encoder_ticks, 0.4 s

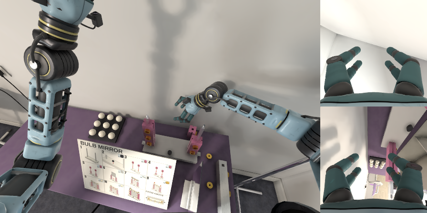R joints 54 47 -72 96 -101 53 47, 520 -115 992, 21 49 -85, -98 15 -16, 63, tips 18 -40 131, 19 39 131, -19 39 131, -19 -39 131. L joints 33 21 -16 126 -71 3 13, 465 101 1554, 37 -47 80, 54 81 22, 56, tips 18 36 131, 19 -36 131, -19 -37 131, -19 36 131. Torso joints 851. Base. Head -2 52. Camera 129 -3 1544, 61 -3 -79, -4 -100 0
2665,2587,1231,3135,901,2656,2582,63,18,-40,131,19,39,131,-19,39,131,-19,-39,131,2428,2289,1868,3484,1240,2086,2197,56,18,36,131,19,-36,131,-19,-37,131,-19,36,131,851,0,0,2048,2021,2639

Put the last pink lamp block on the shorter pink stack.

2606,2600,1184,3038,804,2623,2639,63,18,-40,131,19,40,131,-19,40,131,-19,-40,131,2428,2288,1868,3484,1240,2086,2197,56,18,37,131,19,-37,131,-19,-37,131,-19,37,131,851,0,0,2048,2021,2639
